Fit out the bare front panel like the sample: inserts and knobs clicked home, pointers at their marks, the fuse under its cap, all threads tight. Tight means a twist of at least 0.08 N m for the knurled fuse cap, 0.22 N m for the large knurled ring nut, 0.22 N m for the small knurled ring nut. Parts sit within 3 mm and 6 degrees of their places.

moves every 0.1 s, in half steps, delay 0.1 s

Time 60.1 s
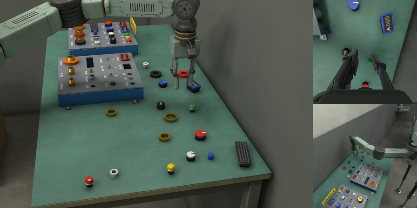C531 R521647519499600500598501520035e431592536

R538532454500500498500
R521528474
R512522487
R505512495
hold
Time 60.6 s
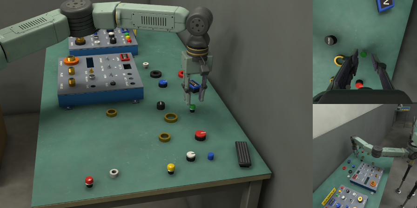C531 R528654510500600500598500520035e440596528

hold
hold
R498508498
R495518495
R494522497
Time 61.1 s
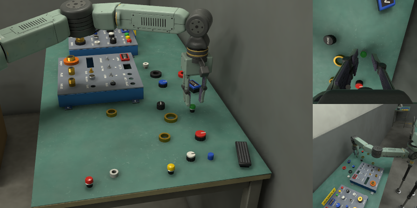C531 R528655509500600500598500520035e440597528

R498520500
R500518500
R500516500
R500508500
hold
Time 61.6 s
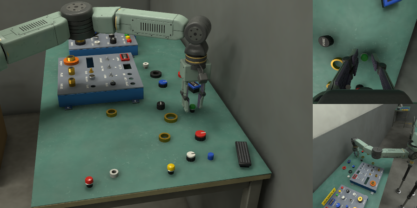C531 R527660509500600500598500520035e439599529

R502500500500500500480
hold
R500500500
hold
hold
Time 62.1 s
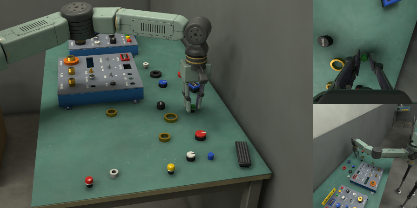C531 R528660509500600500598500520020e439599529

R500500500
hold
R500500500500500500494
hold
hold
hold
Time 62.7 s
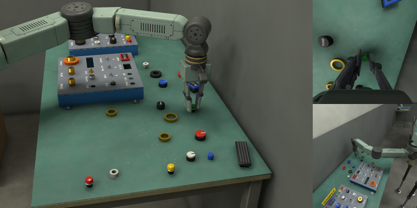C531 R528660509500600500598500520019e439599529

hold
R498486502
R493470505
R478456518
R462452530
R446448544
R435452553
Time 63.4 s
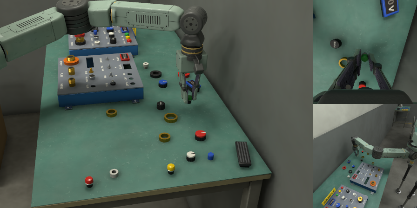C531 R523652513501600500598499520019e435595533

R431460556
R431464558
R428468560
R426472560
R427478558
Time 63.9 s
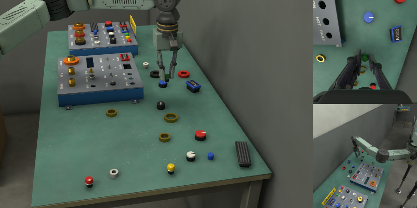C531 R505641528501600500598499520019e416589545

R426480562
R426484562
R426492562
R429506558
R436520551
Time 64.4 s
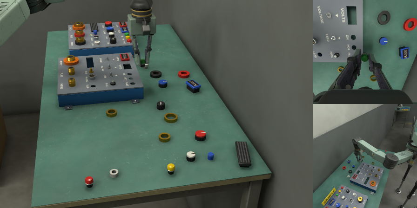C531 R485636544501600500598499520019e395587553

R458538533
R484548514
R498542504
R502524500
R500510500
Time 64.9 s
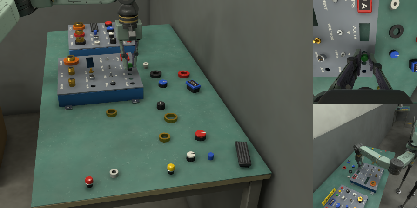C531 R476645552500600500598500520019e386591557

hold
R500500500
hold
R500500498500500500490
R500502498
R498504496
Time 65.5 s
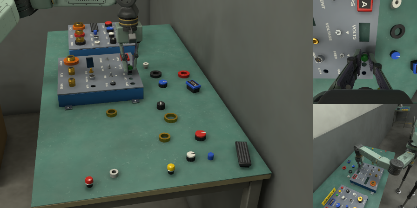C531 R476647552500600500598500520019e386592557

hold
hold
R500504500
R500508500
R500512500
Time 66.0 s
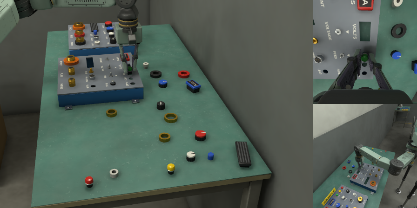C531 R475648551500600500598500520019e385592557

R500512500
R500512500
R500510500
R500510500
R500510500
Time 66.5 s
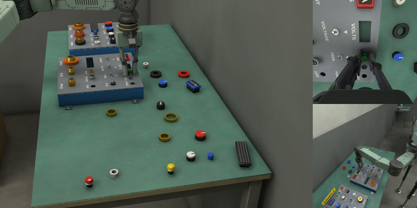C531 R475651551500600500598500520019e385594557

R500514500
R500518500
R500522500
R500526500
R500530500
R500532500
R500532500
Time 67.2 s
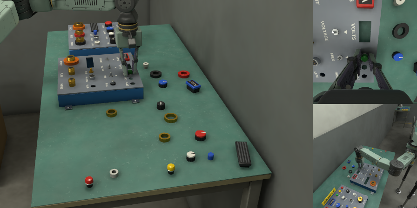C531 R475651551500600500598500520019e386594557

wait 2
R500520500
R500510500
R500502500
R500496500
hold
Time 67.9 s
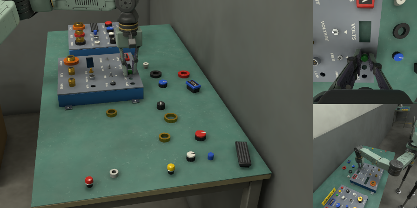C531 R475651551500600500598500520019e385594557

hold
hold
hold
R500492500
R500484500
R500480500
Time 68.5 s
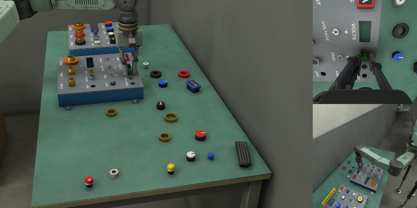C531 R475650551500600500598500520019e385593557

R500482500
hold
hold
hold
R500500500
hold
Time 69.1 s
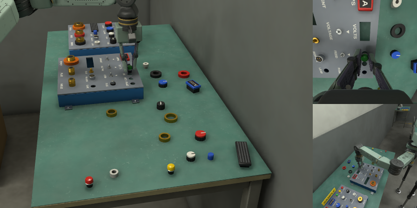C531 R475646551500600500598500520019e385592557

R500502500
R500506498
R500510498
R500510500
R500512500
R500512500
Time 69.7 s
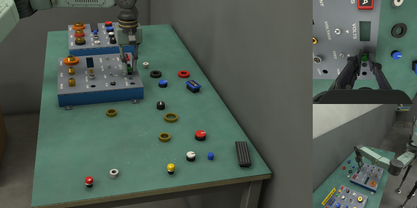C531 R475648551500600500598500520019e385592557

R500512500
R500512500
R500512500
R500512500
R500516500
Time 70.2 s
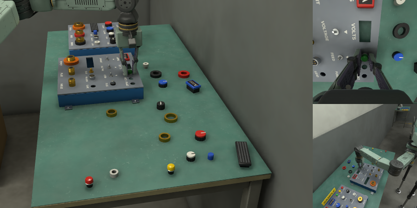C531 R475651551500600500598500520019e385594557

R500520500
R500524500
R500530500
R500534500e500526504
R500538500e500526504
hold
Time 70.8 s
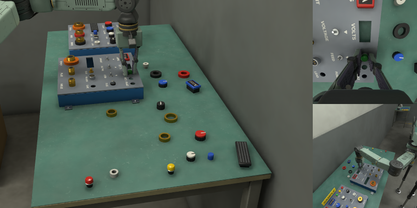C531 R475651551500600500598500520019e386595557

hold
R500524500
R500510500
R500502500
R500498500
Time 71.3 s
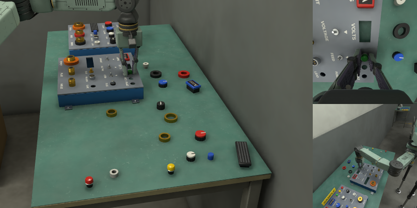C531 R475651551500600500598500520019e385595557

R500496500
hold
hold
hold
R500502500
R500504500500500500511
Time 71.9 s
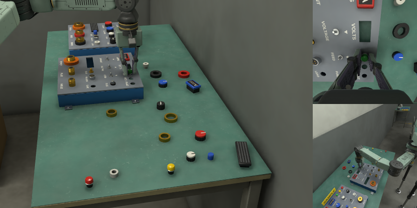C531 R475650551500600500598500520019e385595557

hold
hold
hold
R500500500
R500492500
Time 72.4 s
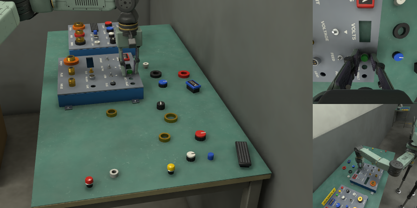C531 R475651551500600500598500520030e385595557

R500486500
R500482500
R500482500
R498490498
R494498497
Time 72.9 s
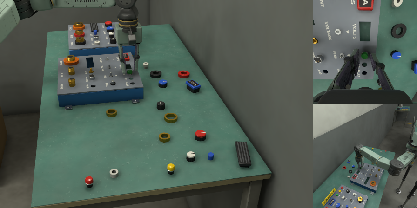C531 R475647551500600500598500520030e385593557

hold
hold
hold
R500500500500500500470
hold
hold
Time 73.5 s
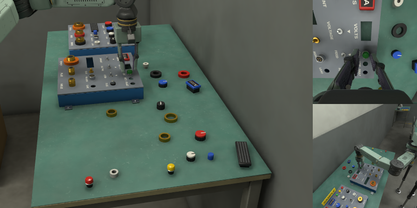C531 R475647551500600500598500520030e385593557

hold
hold
hold
hold
hold
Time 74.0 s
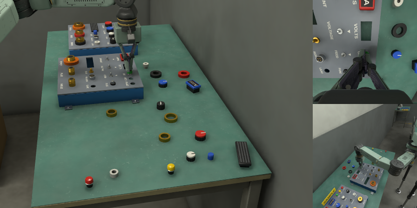C531 R475647551500600500598500520000e385593557

R500502500
R500508500
R500512500
R500512500
R500514500
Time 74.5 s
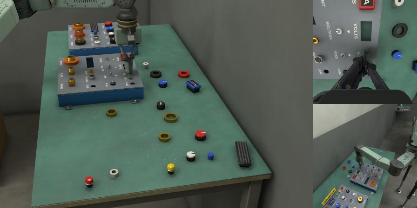C531 R475648551500600500598500520000e385593557

R500520500
R500524500
R500530500
R500536500
R500540500
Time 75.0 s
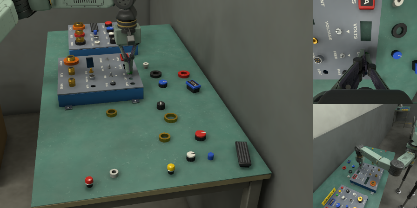C531 R475648551501600500598499520000e385594557

R500542500
R500544500
hold
hold
R500530500
R500516500
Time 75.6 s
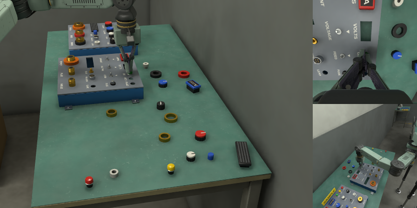C531 R475648551502600501598498520000e384594557

R500504500
R500494500
R504492500
R506494501500500500530
R506498501
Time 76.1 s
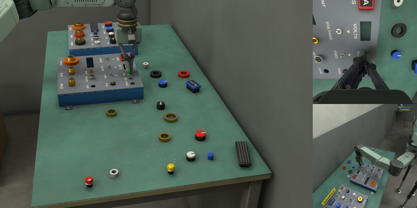C531 R475647551500600500598500520000e385593557

hold
hold
hold
hold
R500502500
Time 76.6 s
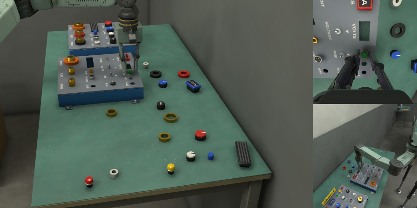C531 R476647551500600500598500520030e386593557

hold
hold
R500508500
R500514500
R500518500
R500518500
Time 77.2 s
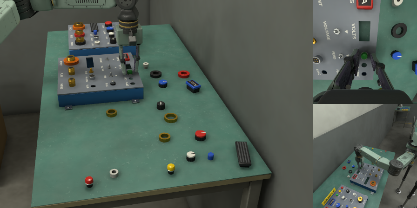C531 R476649551500600500598500520030e386594557

hold
hold
R500502500500500500470
hold
hold
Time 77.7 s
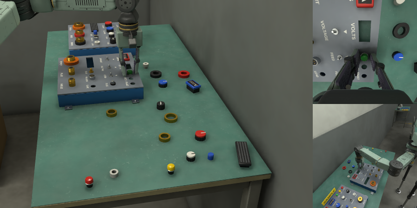C531 R476651551500600500598500520027e386595557

hold
hold
hold
hold
hold
